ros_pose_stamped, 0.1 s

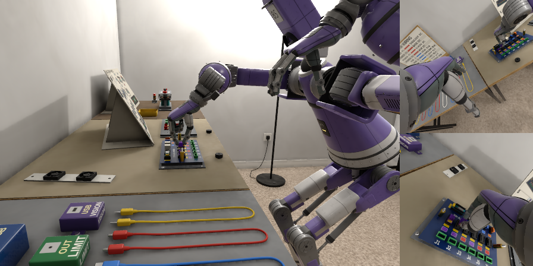R 608 113 64, -1 0 -100, 100 0 -1, 2, tips 15 34 124, 16 57 126, 7 45 63, -10 43 56. L 348 367 259, 0 0 -100, -100 0 0, 96, tips 15 12 123, 21 -106 124, 4 -106 125, -13 -107 122. Base. Camera 633 942 317, -10 -96 -26, -99 10 1
right_pose: {position: {x: 0.6081, y: 0.1126, z: 0.0640}, orientation: {x: -0.705, y: -0.709, z: 0.003, w: 0.001}}
right_gripper: {position: 0.0019}
right_thumb: {thumb_x: 0.0151, thumb_y: 0.0341, thumb_z: 0.1243}
right_index: {index_x: 0.0159, index_y: 0.0570, index_z: 0.1257}
right_middle: {middle_x: 0.0068, middle_y: 0.0448, middle_z: 0.0628}
right_ring: {ring_x: -0.0101, ring_y: 0.0429, ring_z: 0.0560}
left_pose: {position: {x: 0.3484, y: 0.3674, z: 0.2591}, orientation: {x: -0.706, y: 0.708, z: 0.001, w: 0.000}}
left_gripper: {position: 0.0960}
left_thumb: {thumb_x: 0.0151, thumb_y: 0.0123, thumb_z: 0.1230}
left_index: {index_x: 0.0211, index_y: -0.1057, index_z: 0.1242}
left_middle: {middle_x: 0.0039, middle_y: -0.1064, middle_z: 0.1251}
left_ring: {ring_x: -0.0125, ring_y: -0.1069, ring_z: 0.1215}
base: {forward: 0.0000, left: 0.0000, turn_left: 0.000}

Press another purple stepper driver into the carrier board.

right_pose: {position: {x: 0.6077, y: 0.1121, z: 0.0598}, orientation: {x: -0.705, y: -0.709, z: 0.001, w: 0.001}}
right_gripper: {position: 0.0000}
right_thumb: {thumb_x: 0.0162, thumb_y: 0.0454, thumb_z: 0.1209}
right_index: {index_x: 0.0181, index_y: 0.0445, index_z: 0.1214}
right_middle: {middle_x: 0.0068, middle_y: 0.0443, middle_z: 0.0635}
right_ring: {ring_x: -0.0100, ring_y: 0.0422, ring_z: 0.0565}
left_pose: {position: {x: 0.3485, y: 0.3672, z: 0.2592}, orientation: {x: -0.706, y: 0.708, z: 0.001, w: 0.000}}
left_thumb: {thumb_x: 0.0151, thumb_y: 0.0120, thumb_z: 0.1231}
left_middle: {middle_x: 0.0040, middle_y: -0.1065, middle_z: 0.1250}
base: {forward: 0.0001, left: 0.0001, turn_left: 0.000}
